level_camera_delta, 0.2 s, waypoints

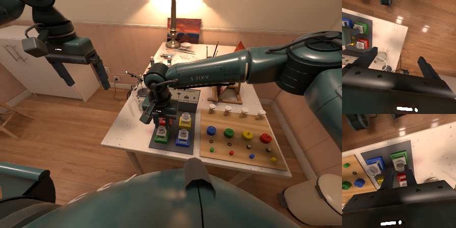R -34 392 296, 0 100 0, -98 0 18, 29. L -252 222 327, 0 100 0, -99 0 16, 110. Base. Camera 492, 0 74 67, 100 0 0

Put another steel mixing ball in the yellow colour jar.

R539491495500500500505 L500500500 B500500500
